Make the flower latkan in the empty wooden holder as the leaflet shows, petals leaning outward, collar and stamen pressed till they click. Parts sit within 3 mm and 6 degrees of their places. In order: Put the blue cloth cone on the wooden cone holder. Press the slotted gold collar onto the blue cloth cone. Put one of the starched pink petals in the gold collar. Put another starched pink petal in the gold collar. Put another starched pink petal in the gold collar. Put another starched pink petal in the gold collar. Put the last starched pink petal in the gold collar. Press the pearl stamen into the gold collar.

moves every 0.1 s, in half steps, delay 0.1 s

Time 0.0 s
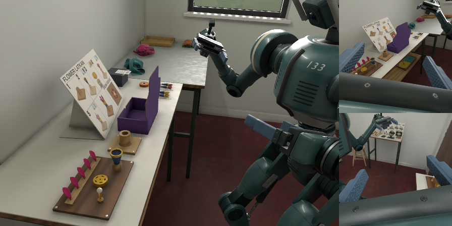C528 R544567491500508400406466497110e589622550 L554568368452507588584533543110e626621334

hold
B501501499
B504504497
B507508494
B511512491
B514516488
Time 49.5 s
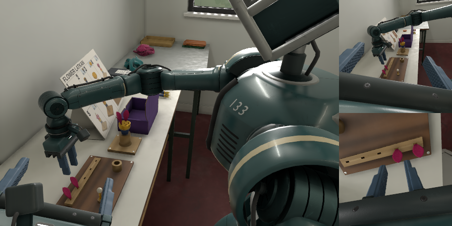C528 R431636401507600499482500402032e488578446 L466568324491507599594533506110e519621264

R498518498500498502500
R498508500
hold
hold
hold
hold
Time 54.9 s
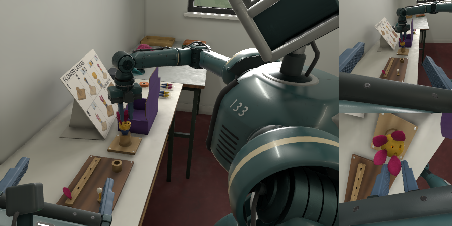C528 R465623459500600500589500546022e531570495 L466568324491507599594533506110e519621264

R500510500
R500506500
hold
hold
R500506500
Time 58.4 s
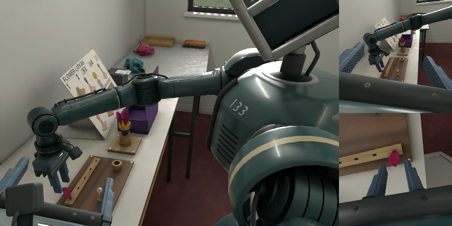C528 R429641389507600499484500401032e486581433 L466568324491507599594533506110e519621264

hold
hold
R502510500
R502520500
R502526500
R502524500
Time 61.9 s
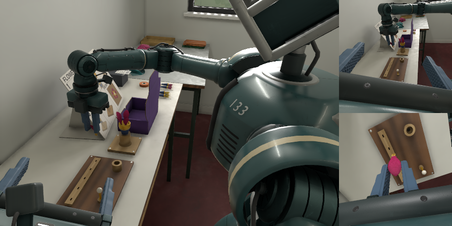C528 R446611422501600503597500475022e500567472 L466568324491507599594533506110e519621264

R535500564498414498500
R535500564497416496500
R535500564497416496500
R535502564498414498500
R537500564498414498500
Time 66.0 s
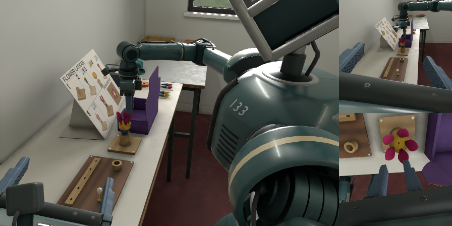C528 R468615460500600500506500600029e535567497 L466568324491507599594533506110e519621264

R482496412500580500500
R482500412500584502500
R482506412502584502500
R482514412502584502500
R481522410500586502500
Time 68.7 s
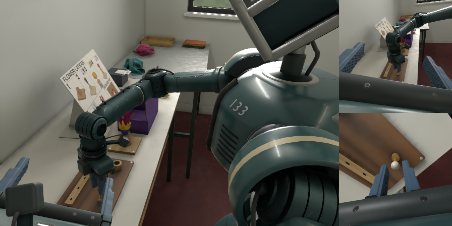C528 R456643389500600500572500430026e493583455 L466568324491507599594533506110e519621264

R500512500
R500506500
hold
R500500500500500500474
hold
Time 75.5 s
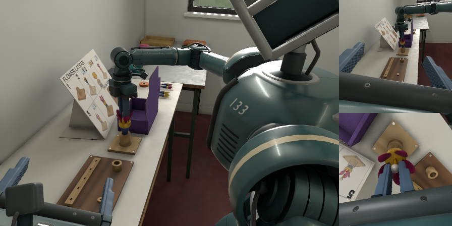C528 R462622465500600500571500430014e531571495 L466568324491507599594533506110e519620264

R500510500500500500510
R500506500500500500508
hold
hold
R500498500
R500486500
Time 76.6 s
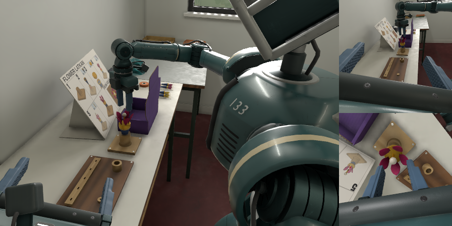C528 R464612464499600500571500430046e532569496 L466568324491507599594533506110e519620264

R542440482
R534454485
R523470489
R513482494
R508492497
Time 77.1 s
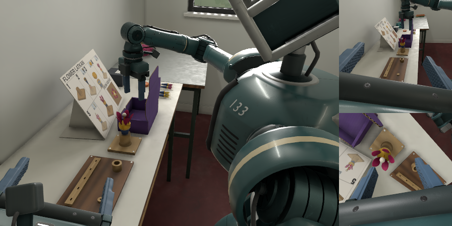C528 R473599461499600500572501430070e536564497 L466568324491507599594533506110e519621264

hold
hold
hold
hold
hold
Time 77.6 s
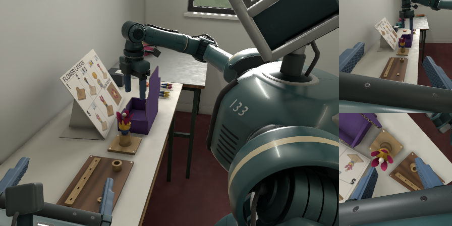C528 R474598460500600500571500430070e536564498 L466568324491507599594533506110e519621264

hold
hold
hold
hold
hold
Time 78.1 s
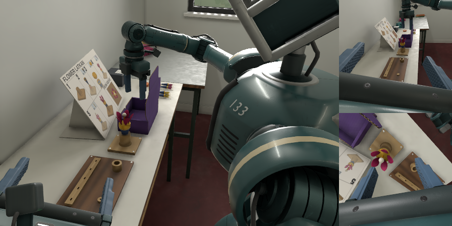C528 R474598460500600500571500430070e536564498 L466568324491507599594533506110e519621264

done
